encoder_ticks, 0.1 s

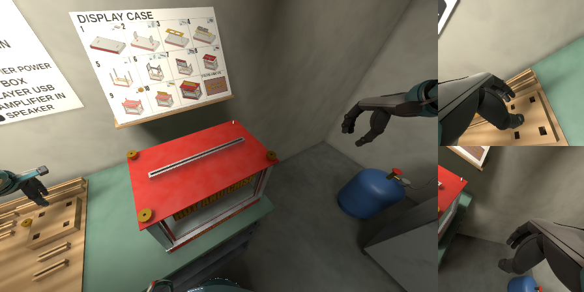R joints 69 79 -45 122 73 -81 40, 439 -361 371, 0 0 -100, 100 0 0, 36, tips 15 21 124, 21 72 125, 4 72 126. L joints 84 92 -104 102 52 -57 74, 368 584 155, -12 -5 -99, -65 -75 12, 41, tips 15 -19 124, 22 -75 125, 4 -75 125. Torso joints 404. Base. Head 0 45. Camera 120 0 644, 71 0 -70, 0 -100 0
2829,2942,1531,3435,2873,1124,2505,36,15,21,124,21,72,125,4,72,126,3004,3097,861,3206,2642,1394,2891,41,15,-19,124,22,-75,125,4,-75,125,404,0,0,2048,2049,2556

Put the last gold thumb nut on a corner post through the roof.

2829,2942,1531,3435,2873,1123,2505,36,15,21,124,21,71,125,4,72,126,2957,3085,833,3099,2630,1509,2908,41,15,-19,124,22,-75,125,4,-75,125,404,0,0,2048,2050,2556
